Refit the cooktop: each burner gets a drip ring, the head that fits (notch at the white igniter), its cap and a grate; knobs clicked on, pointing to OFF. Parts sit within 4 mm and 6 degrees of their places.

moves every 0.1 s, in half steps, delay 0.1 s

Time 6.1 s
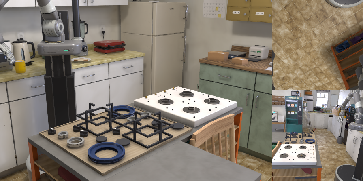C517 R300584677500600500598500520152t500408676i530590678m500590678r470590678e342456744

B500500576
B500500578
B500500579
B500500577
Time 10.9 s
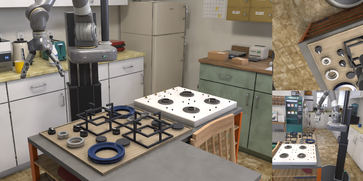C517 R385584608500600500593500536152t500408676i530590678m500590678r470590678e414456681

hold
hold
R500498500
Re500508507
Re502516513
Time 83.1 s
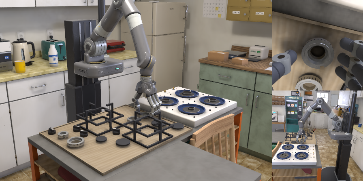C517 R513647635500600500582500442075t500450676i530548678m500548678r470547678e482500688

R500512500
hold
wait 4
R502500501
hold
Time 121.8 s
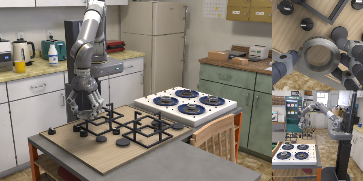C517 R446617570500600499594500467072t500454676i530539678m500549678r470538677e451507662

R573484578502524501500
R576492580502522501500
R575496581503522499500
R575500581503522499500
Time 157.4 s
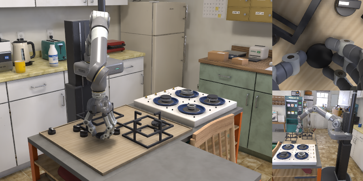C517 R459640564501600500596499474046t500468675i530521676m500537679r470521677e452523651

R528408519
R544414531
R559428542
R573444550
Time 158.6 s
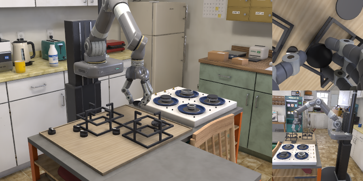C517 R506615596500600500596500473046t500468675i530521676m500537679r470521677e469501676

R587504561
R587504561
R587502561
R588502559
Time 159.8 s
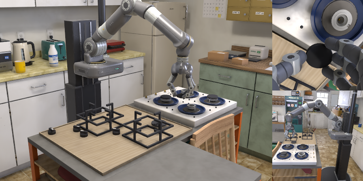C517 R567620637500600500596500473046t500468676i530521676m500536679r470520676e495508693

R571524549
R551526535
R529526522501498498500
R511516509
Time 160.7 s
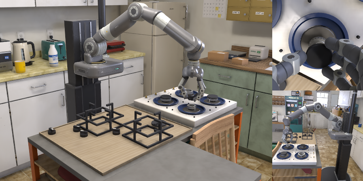C517 R577626644501600500597499474046t500468676i530521676m500536679r470520676e503515695

R498534499
R500528500
R500518500
R498508499
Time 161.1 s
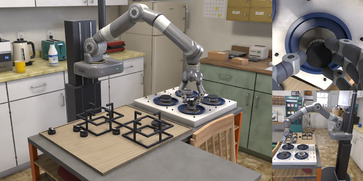C517 R577633644502600499597498474046t500468676i530521676m500536679r470520676e504517694

R498504499
R498506499
R500508500
R500506500
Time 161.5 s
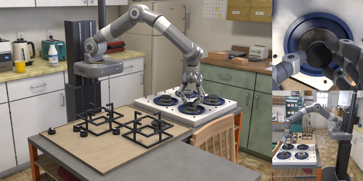C517 R576634644502600499597498474046t500468676i530521676m500536679r470520676e504518693

R500504500
hold
hold
Rt500508498m500488498r500499500
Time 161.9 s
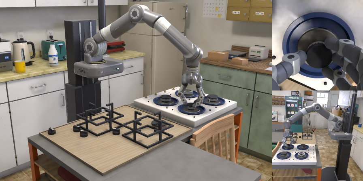C517 R577635644502600499597498474048t500466676i530521676m500538679r470520676e504518693

R500502500t500503499m500496499
Rt500499500i500501500m500501500r500501500
Rt500498500i500503500m500502500r500502500
Rt500497500i500504500m500503500r500504500
Rt500496500i500505500m500504500r500505500
Rt500489500i500516501m500510499r500520501
Rt500492500i500516502m500506500
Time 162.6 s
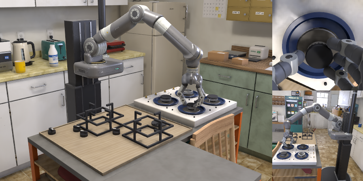C517 R577635644502600499597498474058t500462676i530528677m500543679r470528677e504518693

Rm500501499r500513501
Ri500506501m500496500
R500490500t500492500i500510500m500503500r500508501
R499472502t500485500i500516500m500511500r500515501
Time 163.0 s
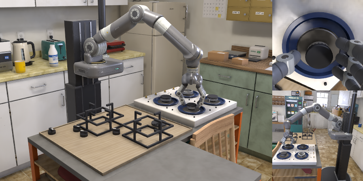C517 R577635644502600499597498474066t500455676i530542678m500544678r470542678e504518693

R483460490t500487500r500513500
R457458470
R433470451m500503500
R419488441502500501500
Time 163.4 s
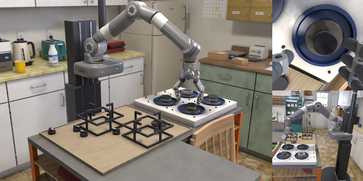C517 R566626636502600499597498474089t500443676i530555678m500555678r470555678e498511692

R414504437501500503500
R412512436501500503500
R413516439
R413520439
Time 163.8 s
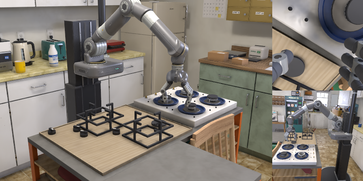C517 R546629623501600500597499474089t500443676i530555678m500555678r470555678e489508685

R416524441
R422528443501500503500
R436532455
R459532471
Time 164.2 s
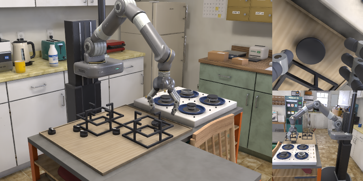C517 R532635613500600500597500474089t500443676i530555678m500555678r470555678e484509678

R480524486
hold
R498502499
hold
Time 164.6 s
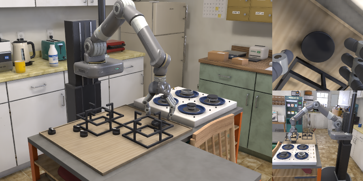C517 R529638611500600500597500474089t500443676i530555678m500555678r470555678e483511676

hold
R500512500
R502526501
R501540498e516520493
R501544498
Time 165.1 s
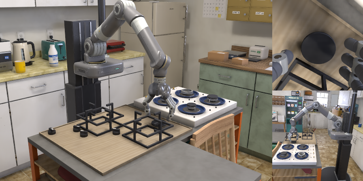C517 R529642611500600500597500474089t500443676i530555678m500555678r470555678e485513674

R500538500
R502524501
R500510500
R500502500
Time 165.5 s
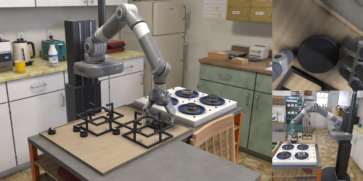C517 R530649611500600500597500474089t500443676i530555678m500555678r470555678e486516673

hold
Rm500501500
Rt500504500i500496500m500496500r500496500
R500502500t500512500i500488500m500488500r500488500
Rr500488500
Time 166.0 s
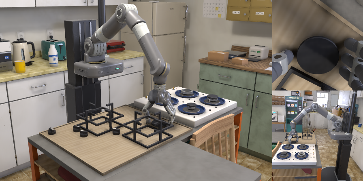C517 R530649611501600500597499474082t500446676i530552678m500552678r470551678e486516673

Rt500512500i500488500m500488500r500488500
Rt500498500i500488500m500501500r500489500
Rt500504499i500501500m500497500r500500499
Rt500512498i500500499m500492499r500499499
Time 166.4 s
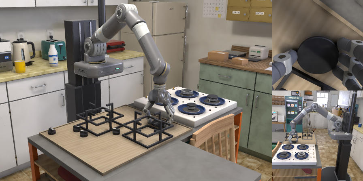C517 R530649611501600500597499474076t500450676i530540678m500549678r470539678e486516673

Rt500521496i500498499m500488499r500496499
Rt500521496i500493498m500487498r500493499
Rt500522496i500491499m500483498r500490499
Rm500482498r500490499
hold
Ri500493499
R500500500
R500492500
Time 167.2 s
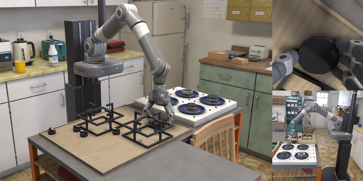C517 R529649611501600500597499474073t500454675i530539677m500549678r470539678e486516673

R499478502500500500500
R503456506
R507440516
R519432539
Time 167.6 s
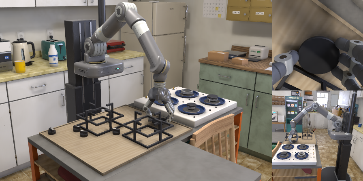C517 R530643612501600500597499474073t500454675i530539677m500549678r470539678e485511676

R531436565
R540448582
R543460588
R547470590
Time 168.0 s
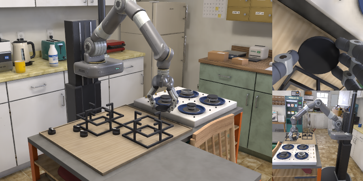C517 R537630626501600499597499474073t500454675i530539677m500549678r470539678e485502688

R546474592
R546480595
R546484595
R547486593
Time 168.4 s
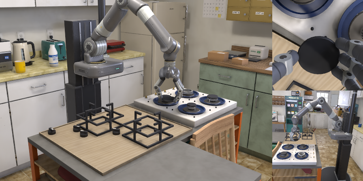C517 R549625649501600500597499474073t500454675i530539677m500549678r470539678e486497699

R546488592
R546488595
R546488595
R546488595502500501500
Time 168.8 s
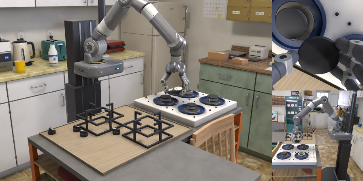C517 R558623667501600500597499474073t500454675i530539677m500549678r470539678e489495709

R546490595
R547492593
R546494595
R546496595
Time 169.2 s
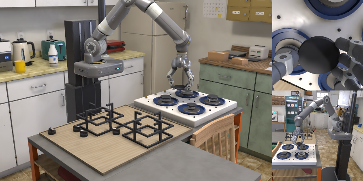C517 R568621688500600500597500474073t500454675i530539677m500549678r470539678e493496717

R547498593e522512545
R543504588
R538510581
R528516558
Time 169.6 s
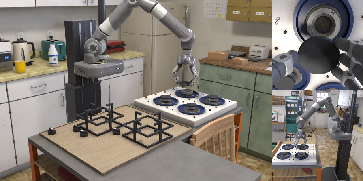C517 R578622708500600500597500474073t500454675i530539677m500549678r470539678e498499726

R517520534
R506514513
hold
hold
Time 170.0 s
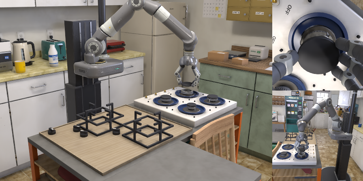C517 R582626715500600500597500474073t500454675i530539677m500549678r470539678e501501728

hold
hold
R500514500498500499500
R498528499
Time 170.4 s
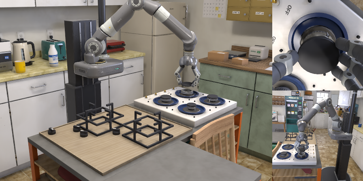C517 R582626715500600500597500474073t500454675i530539677m500549678r470539678e501502728

R498532499
R500526500
R500516500
R498508499
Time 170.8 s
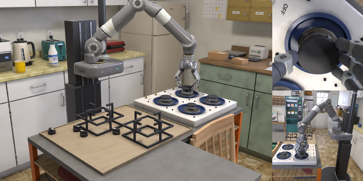C517 R582633715500600500597500474073t500454675i530539677m500549678r470539678e504504728

R498504499
R500506500
R500506500
R500506500
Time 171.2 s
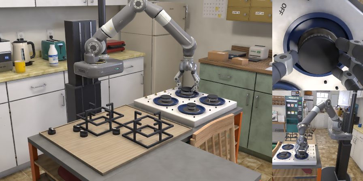C517 R582634715500600500597500474073t500454675i530539677m500549678r470539678e504505727

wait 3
R500500500t500511499i500496500m500491500r500495499
R500502500t500500501i500499500m500499500r500499500
Rt500499500i500501500m500501500r500502500
Rt500498500i500503500m500503500r500503500
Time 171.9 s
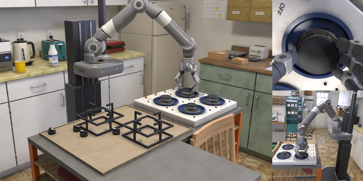C517 R582635715501600500597499474077t500451676i530541678m500551678r470541678e505505727

Rt500497499i500504500m500504500r500504500
Rt500493500i500513500m500508500r500512500
Rt500491500i500514500r500514500
Rt500494500m500503500r500510500
Rm500498500
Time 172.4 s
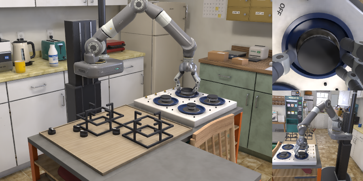C517 R582635715500600500597499474091t500444676i530554678m500558678r470554678e505505727

R498496499t500505500i500495500m500496500r500495500
R500482500t500512500i500488500m500488500r500488500
R498462496t500512500i500488500m500488500r500488500
R486444480499504497500t500511500i500495500m500488500r500495500
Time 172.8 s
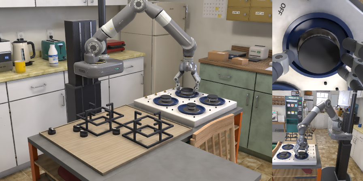C517 R582633715500600500597499474077t500450676i530547678m500550678r470547678e503503727

R472438458499508495500t500505500i500495500m500495500r500495500
R457446435498510492500t500504500i500496500m500495500r500496500
R447460420498512492500t500504500i500497500m500498500r500497500
R444472414498512492500t500502500i500498500m500497500r500498500
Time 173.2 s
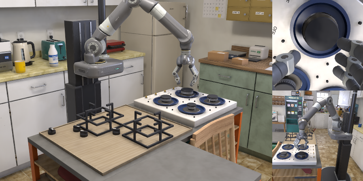C517 R575621704506600498595494468061t500457676i530541678m500542678r470541678e491493724

R444480411497512494500t500505499i500498500m500497499r500497500
R442484410497512494500t500499500i500499500m500499500r500499500
R444488411497510494500t500499500
R442492410495510492500
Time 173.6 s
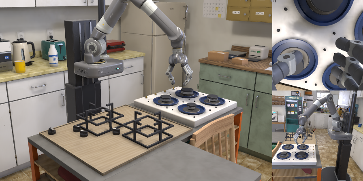C517 R562616684511599495591488460057t500460676i530540678m500540678r470539678e481488718

R442494410495512492500
R442492410497512494500
R442494410497512494500
R442496410495510492500
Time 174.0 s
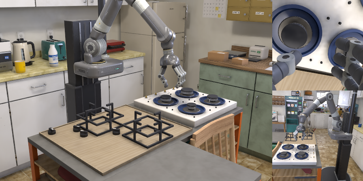C517 R549615664517598491586481453058t500459676i530540678m500540678r470539678e473485713

R444494411495510492500
R442494410495512492500
R442494410494512494500
R442494410494510494500
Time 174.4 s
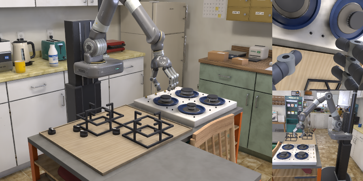C517 R536614644521597486581475447058t500459676i530540678m500540678r470539678e467484707

R444494411495510492500
R442496410495512492500
R441498412494512494500
R441498412494510494500
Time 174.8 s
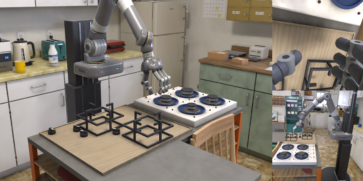C517 R524613624525595481575469441058t500459676i530540678m500540678r470539678e462485699

R442498410494510494500e488508465
R442500410494512494500
R444506414494512494500
R445510416492510493500
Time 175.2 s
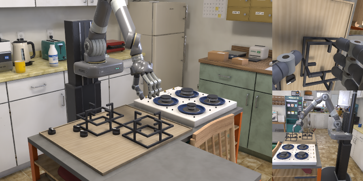C517 R509613602527593475567463436058t500459676i530540678m500540678r470539678e459487691

R450516424492510493500
R464522446496508495500
R482524468497506498500
R493516489
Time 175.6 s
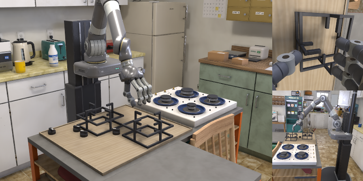C517 R501617590529591470562459434058t500459676i530540678m500540678r470539678e456491682

R497504498
R499500502498500499500
R500500500
hold
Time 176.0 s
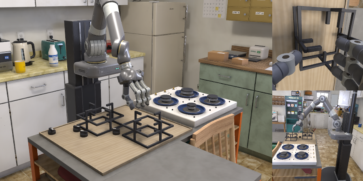C517 R501618589529591469562458434058t500459676i530540678m500540678r470539678e456491682

R500502500
R501514503
R501528503
R500542500
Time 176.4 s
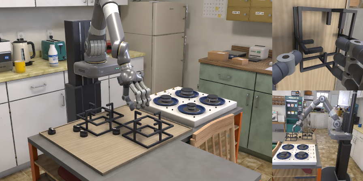C517 R501621589529591469562458434058t500459676i530540678m500540678r470539678e456492680

R501548498
R500542500
R500528500
R500512500
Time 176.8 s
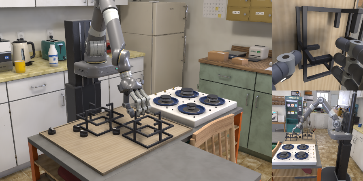C517 R501630589529591469562458434058t500459676i530540678m500540678r470539678e456496675

R500502500
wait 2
Rt500504500i500496500m500496500r500496500
Rt500512500i500488500m500488500r500488500
Rm500488500r500488500
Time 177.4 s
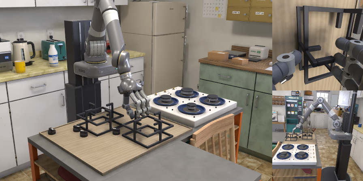C517 R501630589529591469562458434055t500460676i530538678m500538678r470537678e456496674

Rt500512500i500488500m500501499r500488500
Rt500501500i500501500m500497499r500501500
Rt500507498i500499499m500492498r500499499
Rt500514495i500496498m500485497r500496498
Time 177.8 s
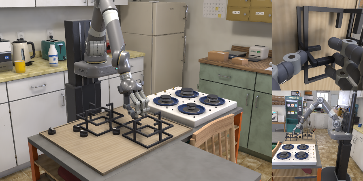C517 R501630589529591469562458434044t500469676i530528678m500537679r470528678e456496674

Rt500519493i500492497m500484496r500492497
hold
Rt500519494i500494499m500480496r500494499
hold
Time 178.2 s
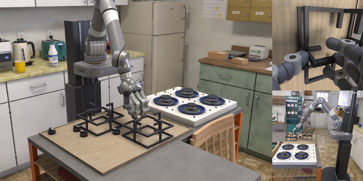C517 R501631589529591469562458434041t500472675i530521675m500537678r470521675e456497674

Ri500497500m500479495r500497500
Rt500517494i500497500m500476495r500497500
Rt500517494m500475494
hold
hold
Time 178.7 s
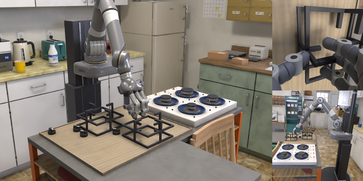C517 R501631589529591469562458434041t500474675i530516675m500538679r470516675e456497674

hold
R500496500
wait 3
R500488500
R501478503
R506464506500494500500
